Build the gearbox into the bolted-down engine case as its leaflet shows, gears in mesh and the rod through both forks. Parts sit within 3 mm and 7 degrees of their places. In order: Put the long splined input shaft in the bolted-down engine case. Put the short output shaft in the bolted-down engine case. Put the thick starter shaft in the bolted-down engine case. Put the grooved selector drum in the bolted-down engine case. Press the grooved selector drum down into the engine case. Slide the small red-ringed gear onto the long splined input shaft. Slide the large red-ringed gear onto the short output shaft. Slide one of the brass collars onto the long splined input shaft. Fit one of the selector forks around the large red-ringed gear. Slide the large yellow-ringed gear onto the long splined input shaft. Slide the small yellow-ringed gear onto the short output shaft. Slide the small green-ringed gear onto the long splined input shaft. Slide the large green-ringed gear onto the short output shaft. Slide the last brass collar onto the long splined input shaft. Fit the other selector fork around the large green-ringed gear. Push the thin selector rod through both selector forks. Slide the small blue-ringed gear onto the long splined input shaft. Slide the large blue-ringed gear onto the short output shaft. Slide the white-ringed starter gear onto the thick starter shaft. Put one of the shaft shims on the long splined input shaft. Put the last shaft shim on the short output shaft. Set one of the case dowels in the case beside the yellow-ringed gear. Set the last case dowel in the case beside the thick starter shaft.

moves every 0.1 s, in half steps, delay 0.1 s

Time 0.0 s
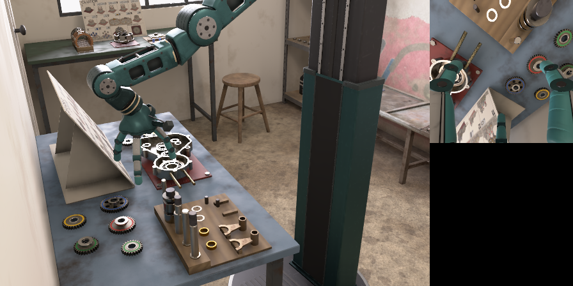C525 R448630501500600500415500448148t500416653i573542653m427542653e487547520

hold
R500498500t500506500i495497500m505497500
R498496500t500512500i490494500m510494500
Rt500511500i490494500m510494500
Rt500509500i491495500m509495500
Rt500506500i491495500m509495500
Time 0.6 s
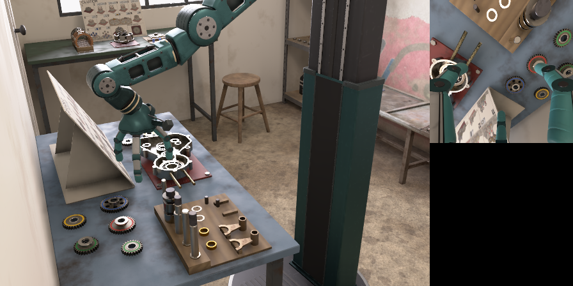C525 R448630501500600500415500448130t500427653i563537653m437537653e487547520

Rt500505500i491495500m509495500
Rt500505500i491495500m509495500
Rt500507500i491495500m509495500
Rt500508500i490494500m510494500
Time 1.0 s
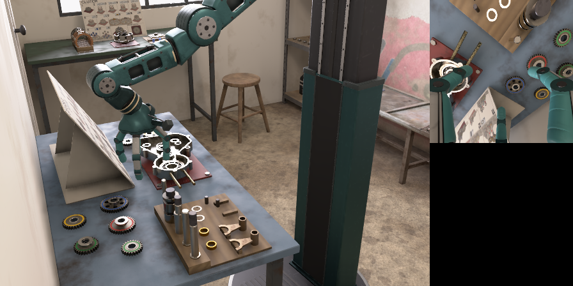C525 R448630501500600500415500448109t500434653i553531653m447531653e487547520

R500498498t500508500i490494500m510494500
R498498490498494500500t500508500i490494500m510494500
R498496478494486501500t500508500i490494500m510494500
R497494464489476504500t500508500i489494500m511494500
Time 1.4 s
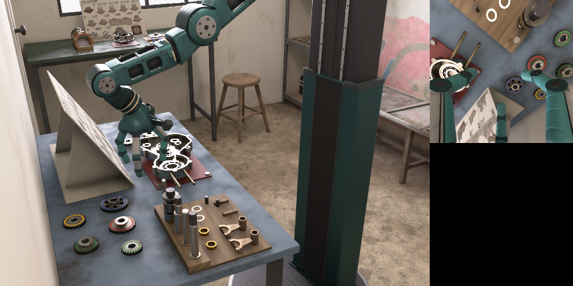C525 R448630500500600500415500447084t500444653i541524653m459524653e487547519

R497490450485468507500t500509500i489494500m511494500
R501486439483458507500t500512500i489494500m511493500
R504480426481448508500t500512500i490494500m510494500
R511476419479440508500t500513499i495497499m505497499
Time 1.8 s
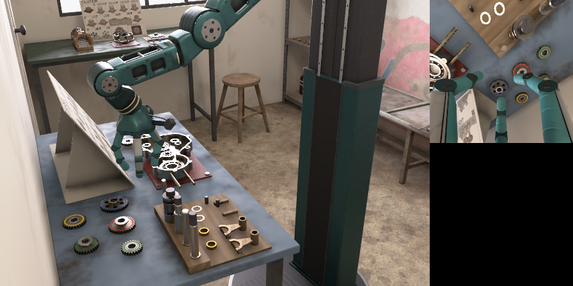C525 R447628490497599489430491430057t500456653i529516653m472516653e490549516

R518472411480432510500t500513499i496498499m504498499
R528466409480426510500t500502499i497498499m503498499
R540460411482420512500t500505498i489494496m511494496
R551456417486416511500t500502500i499500500m501500500
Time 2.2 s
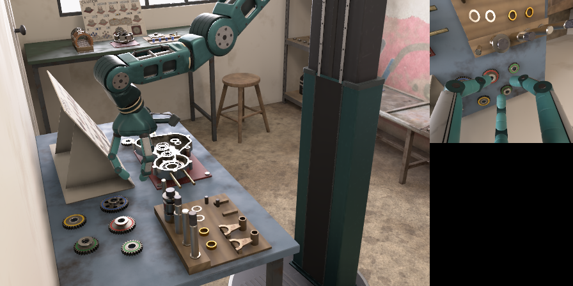C525 R451622472500597474470476408037t500470652i522513652m478513652e497552511

R559454424488412512500t500503501
R563452433492410512500t500502501
R567452445496410513500i501501501m499501501
R569450456501414514500t500508497i490494496m510494496
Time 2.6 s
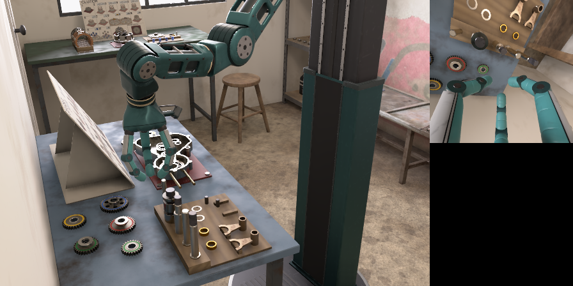C525 R463612456510595469531468411033t500472652i520512652m480512652e507557506

R569452468505416517500t500502500i501500500m499500500
R565452479507422517500
R559454489510428519500
R552458496512434518500
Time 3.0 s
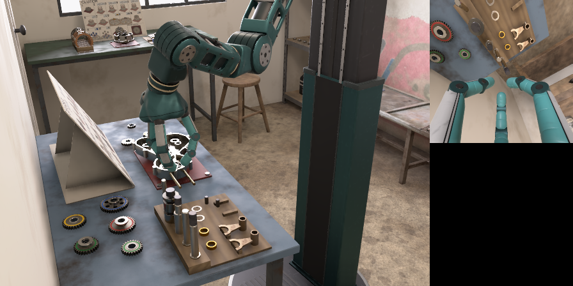C525 R477602449515597480580476444028t500476652i519511651m481511651e517562503

R545460502512440518500
R538464505511448516500
R530468509511458514500
R524474508510466512500
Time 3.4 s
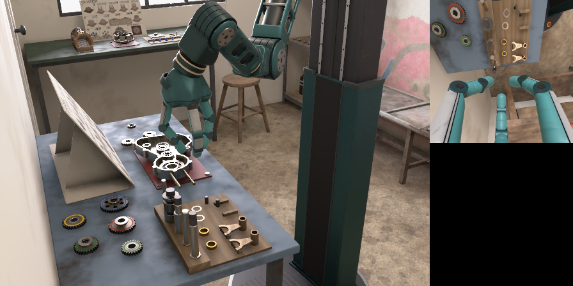C525 R486594449507599493598491482033t500475652i521512652m479512652e525565503

R518480507508474509500
R513486506505482507500
R507492503503490504500
hold
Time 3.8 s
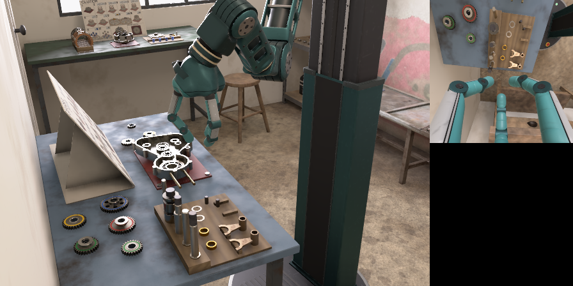C525 R490589451501600499600499502033t500475652i521512652m479512652e529566503

hold
R500498500
R497488494
R491480483
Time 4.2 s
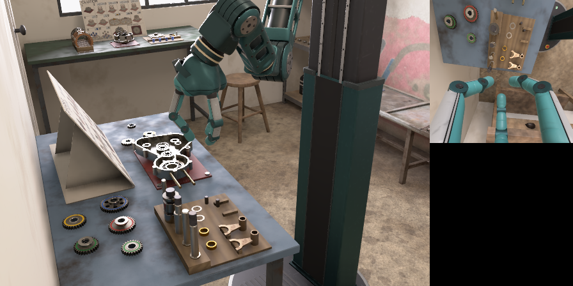C525 R490588451500600500600500503033t500475652i521512652m479512652e530567503

R476484462
R465496446500502500500
R466516448
R476532460
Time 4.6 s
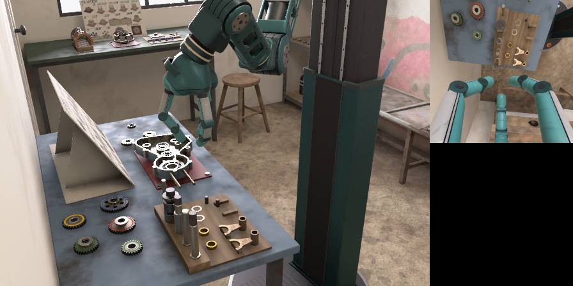C525 R485586443500600500600500503033t500475652i521512652m479512652e526561497

R488536478
R495526493498500502500
R500516500
hold
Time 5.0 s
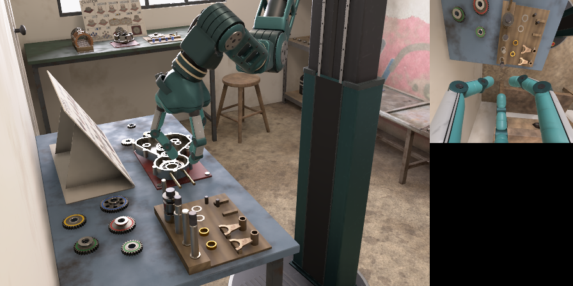C525 R483593439500600500600500502033t500475652i521512652m479512652e525558495

hold
hold
R500504500
R500514502e500514500
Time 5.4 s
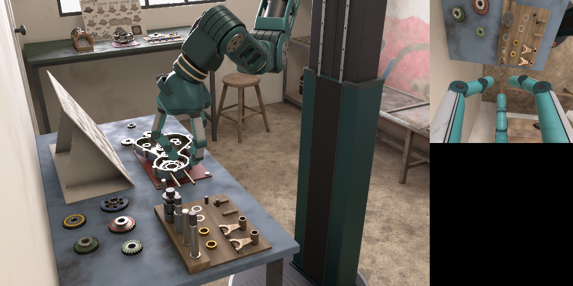C525 R483593439500600500600500502033t500475652i521512652m479512652e526559496

R500528502e500530500
R500544500e500542500
R498554500e500546502
R500552500e500544502
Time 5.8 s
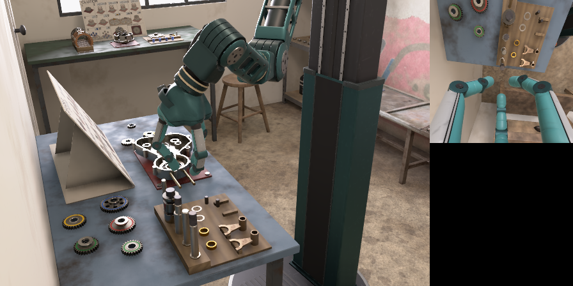C525 R483599439500600500600500502033t500475652i521512652m479512652e526564496

R500544500e500542500
R500538500e500540498
R500538500e500540498
R500540500e500540500
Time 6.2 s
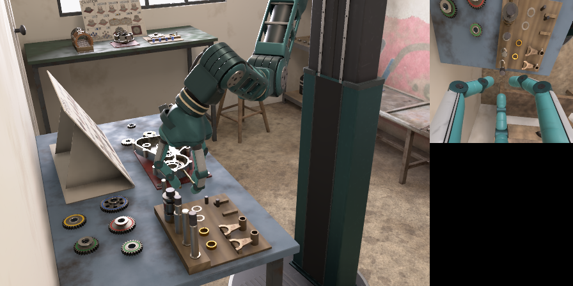C525 R483610439500600500600500502033t500475652i521512652m479512652e526573496

R500540500e500540500
R500538500e500540500
R500536500e500540498
R500530500e497538496
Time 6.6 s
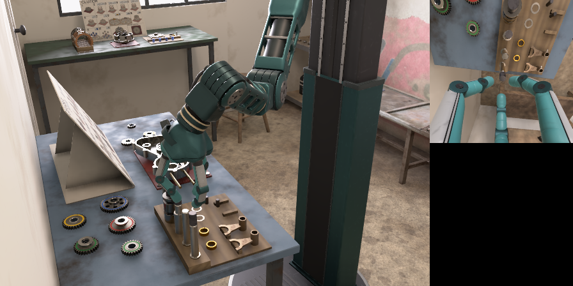C525 R483618439500600500600500502033t500475652i521512652m479512652e526581496

R500518500e497526496
hold
hold
hold
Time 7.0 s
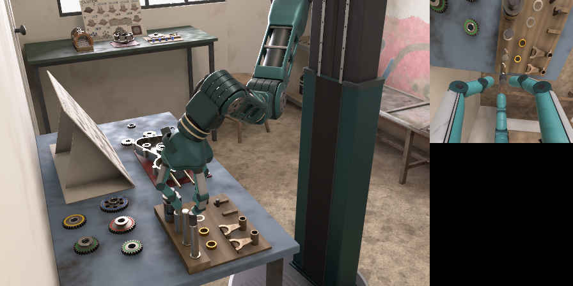C525 R483621439500600500600500502033t500475652i521512652m479512652e525587496

hold
R502514502
R504530501
R504540501
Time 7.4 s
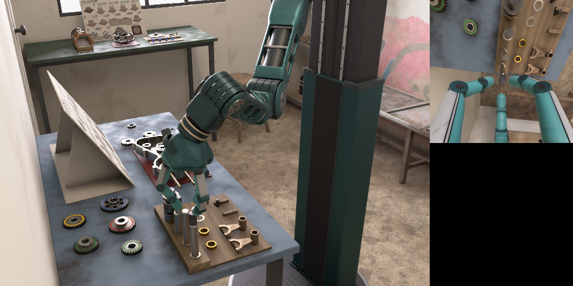C525 R483623439500600500600500502033t500475652i521512652m479512652e526587496

R502540502
R502534500
R500526500
R500514500
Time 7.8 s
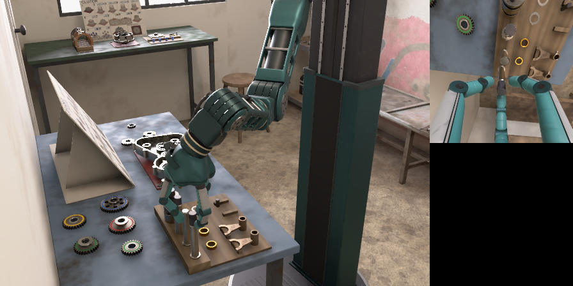C525 R484630439500600500600500502033t500475652i521512652m479512652e527589498

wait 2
Rt500502500i499499500m501499500
Rt500504500i497498500m503498500
Rt500504500
Rt500504500i497498500m504498500
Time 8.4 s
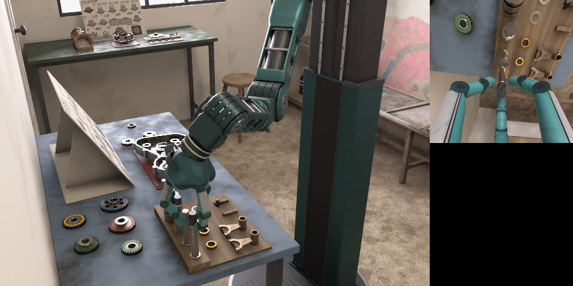C525 R484631439500600500600500502028t500478652i520511652m480511652e527590498

Rt500504500i497498500m503498500
Rt500504500i497498500m504498500
Rt500504500i496498500m504498500
Rt500504500i496498500m504498500
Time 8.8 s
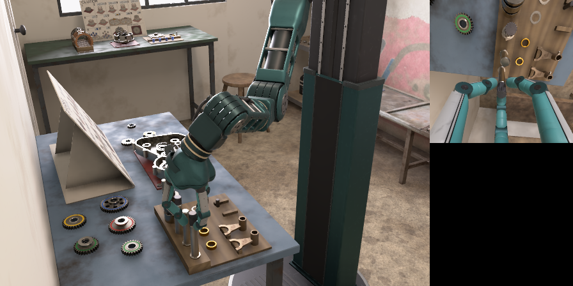C525 R484631439500600500600500502019t500483652i516509652m484509652e527590498

Rt500504500i496498500m504498500
Rt500502500i496498500m504498500
Ri499499499m501499499
Rt500509495i489494493m512493493
Rt500518490i479488485m522487485
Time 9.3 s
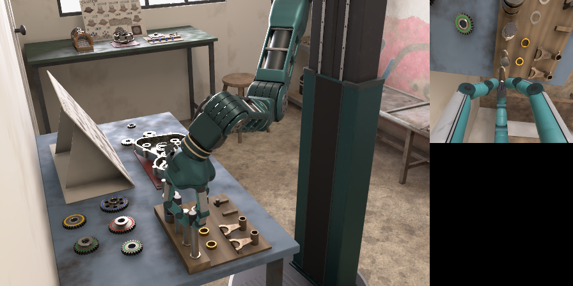C525 R484631439500600500600500502014t500485653i513508652m487508653e527590498

Rt500523486i473484480m528484479
Ri474485481
Rt500521487m526485480
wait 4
R500496500
hold
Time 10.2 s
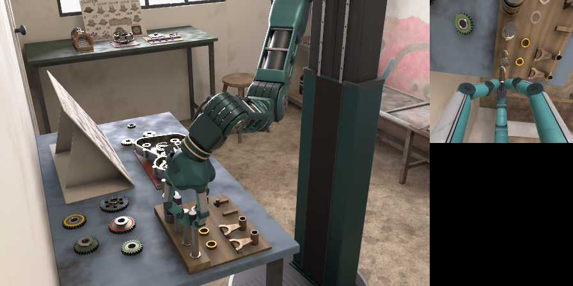C525 R484631439500600500600500502010t500487651i512507651m489507651e527590498

hold
hold
R500494500
R500480500e498482498
R500466500e498466498
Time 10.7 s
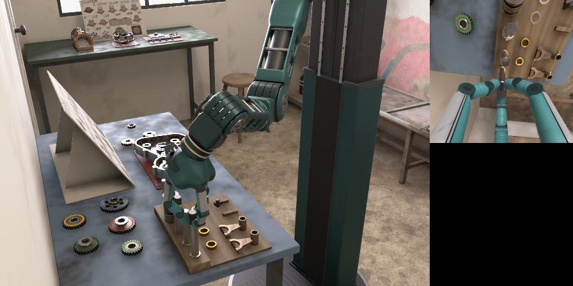C525 R484631439500600500600500502010t500487651i512507651m489507651e527590498

R500462500e500458500
R500472502e500470500
R500486502
R500496502
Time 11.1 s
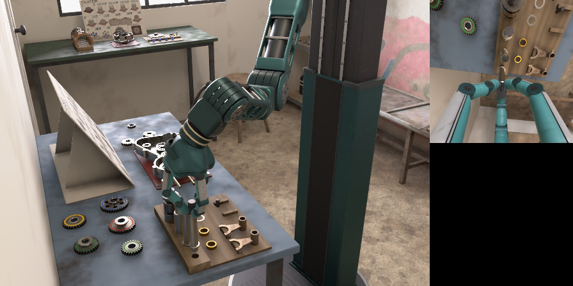C525 R483624439500600500600500502010t500487651i512507651m489507651e527583498

hold
hold
R503482504
R507464513
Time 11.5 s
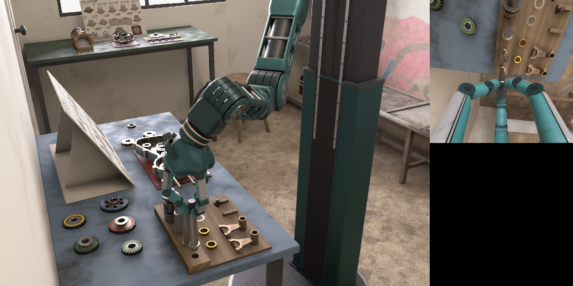C525 R484624439500600500600500502010t500487651i512507651m489507651e527583498

R517454537502496500500
R531454565502492498500
R539466588500492498500
R542482602500492500500
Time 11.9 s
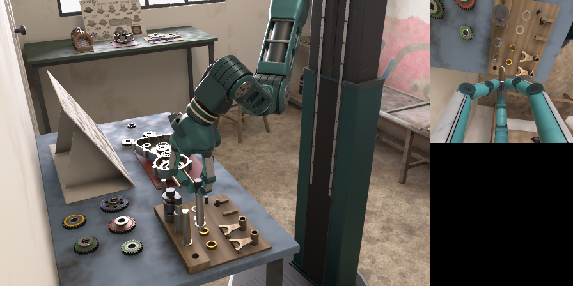C525 R488615448500600500600500506010t500487651i512507651m489507651e528586502

R535494609502494500500
R523498612
R505500613502502498500
R489502612502506498500
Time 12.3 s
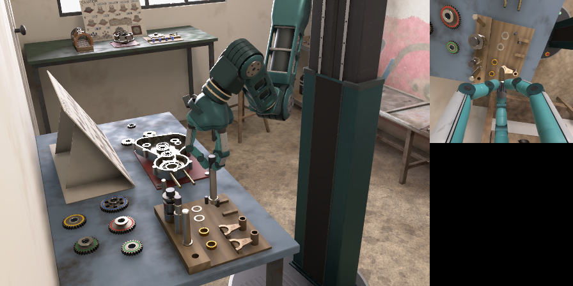C525 R494614470500600499600500509010t500487651i512507651m489507651e534597516

R474500611504510499500
R466500610502514500500
R459500606502518500500
R453500605502518500500
